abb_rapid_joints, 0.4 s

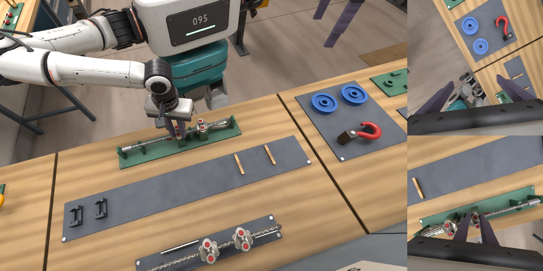R joints 123 48 -119 129 -75 74 106, 344 -189 90, 0 0 -100, -55 -83 0, 28. L joints 144 67 -105 111 -56 115 -70, 326 327 300, 0 0 -100, 88 -47 0, 128. Torso joints 344. Base. Camera 683 -216 646, -46 16 -87, 42 91 -5
T_ROB_R: MoveAbsJ [123.1,48.3,-119.3,128.7,-75.0,74.3,106.3], vmax, fine, tool0;
T_ROB_R: g_MoveTo 27.7;
T_ROB_L: MoveAbsJ [144.2,66.6,-105.1,110.5,-56.4,114.5,-69.6], vmax, fine, tool0;
T_ROB_L: g_MoveTo 128.0;
Set_torso [344.1];
Set_base [0.0,0.0,0.0];

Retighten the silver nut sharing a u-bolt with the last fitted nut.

T_ROB_R: MoveAbsJ [124.4,48.6,-118.3,129.3,-73.4,75.4,96.5], vmax, fine, tool0;
T_ROB_L: MoveAbsJ [144.1,66.7,-105.2,110.7,-56.5,114.4,-69.6], vmax, fine, tool0;
Set_torso [345.0];
